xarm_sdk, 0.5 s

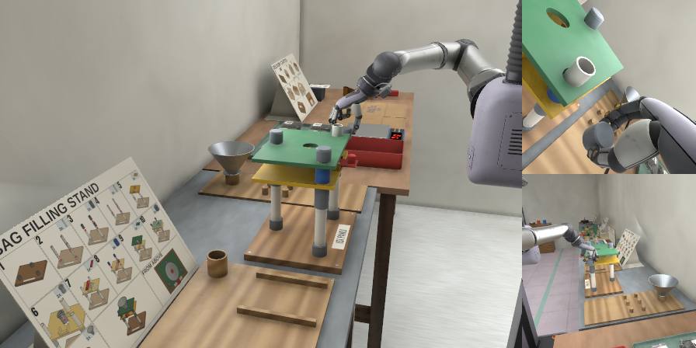R 427 -180 236, 0 0 -100, 99 12 0, 27, tips 12 18 104, 20 58 105, 5 57 105, -8 35 48. Base. Camera 248 1103 617, 29 -88 -37, -95 -31 -1
arm.set_servo_cartesian([426.9, -180.5, 235.9, 179.9, 0.1, 96.9])
arm.set_gripper_position(283)
arm.move_thumb(12.5, 18.3, 104.1)
arm.move_index(20.3, 58.2, 105.1)
arm.move_middle(5.2, 57.2, 104.6)
arm.move_ring(-8.1, 34.6, 48.3)
base.move(0.0, 0.0, 0.0)

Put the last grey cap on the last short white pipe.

arm.set_servo_cartesian([434.5, -110.9, 337.3, 179.9, 0.2, 101.0])
arm.set_gripper_position(130)
arm.move_thumb(14.5, 32.3, 101.1)
arm.move_index(19.1, 50.6, 103.3)
arm.move_middle(5.0, 51.8, 102.9)
arm.move_ring(-8.1, 35.8, 47.2)
base.move(0.0, 0.1, 0.0)
